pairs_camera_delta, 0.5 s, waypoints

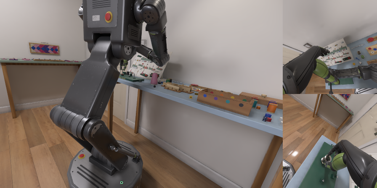R -166 -226 1146, -17 96 20, -72 -26 65, 13, tips 16 26 125, 15 65 126, 6 44 67, -10 41 60, -21 40 54. L 71 -536 930, -9 96 28, -49 20 -85, 96, tips 15 12 123, 21 -106 124, 4 -106 125, -13 -107 122, -28 -104 102. Base. Camera 1005, 9 -95 -28

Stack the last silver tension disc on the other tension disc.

R: position x=+0 y=+4 z=+1 grip=-13 thumb thumb_x=+1 thumb_y=+7 thumb_z=-1 index index_x=+1 index_y=-7 index_z=-2 middle middle_x=+0 middle_y=+0 middle_z=+1 ring ring_x=+0 ring_y=+0 ring_z=+0 little little_x=+0 little_y=+0 little_z=+0 | L: position x=+0 y=+0 z=+0 rotation rx=+0.0 ry=+0.0 rz=+0.1 | base forward=+0 left=+0 turn_left=+0.0
